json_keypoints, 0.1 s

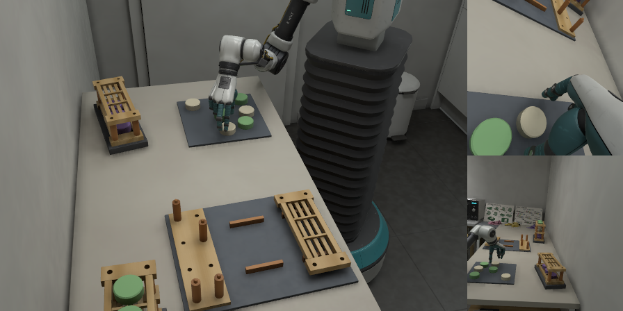R 451 -271 57, 0 0 -100, 98 22 0, 83, tips 15 -2 124, 23 95 127, 6 98 125, -10 40 66, -22 39 59. Base. Camera 1593 347 912, -70 -37 -61, -47 88 1
{"arm": {"points": [450.5, -271.1, 176.8, 400.4, -282.9, 56.7, 501.0, -260.0, 56.9], "thumb": [15.1, -1.8, 124.1], "index": [23.2, 95.0, 127.4], "middle": [6.5, 97.7, 125.1], "ring": [-9.7, 40.4, 66.2], "little": [-21.6, 38.8, 59.5]}, "base": [0.0, 0.0, 0.000]}

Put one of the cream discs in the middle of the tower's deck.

{"arm": {"points": [451.3, -270.8, 172.8, 403.8, -282.1, 52.8, 499.3, -260.4, 52.9], "thumb": [15.1, 4.6, 124.1], "index": [23.9, 103.1, 124.8], "middle": [6.5, 92.7, 125.1], "ring": [-9.7, 40.4, 66.3], "little": [-21.3, 38.9, 59.0]}, "base": [0.1, 0.2, 0.000]}
